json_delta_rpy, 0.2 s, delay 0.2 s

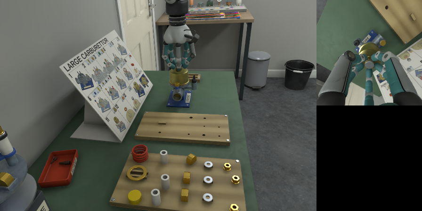R 655 -171 152, 0 0 -100, 99 11 0, 28, tips 0 -22 146, 21 -7 147, 13 18 146, -13 18 146, -21 -7 146. Base. Camera 298 615 492, 44 -74 -51, -88 -47 -7

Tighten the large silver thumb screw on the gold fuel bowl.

{"arm": {"position": {"x": -0.4, "y": 0.2, "z": 0.1}, "rotation": {"roll": -0.4, "pitch": -0.3, "yaw": -5.8}, "grip": 0.11, "thumb": {"thumb_x": 0.0, "thumb_y": 2.3, "thumb_z": 0.0}, "index": {"index_x": -2.7, "index_y": 0.1, "index_z": 0.1}, "middle": {"middle_x": 0.5, "middle_y": 0.0, "middle_z": 0.2}, "ring": {"ring_x": 2.1, "ring_y": -1.6, "ring_z": 0.0}, "little": {"little_x": 1.1, "little_y": 1.3, "little_z": 0.0}}}
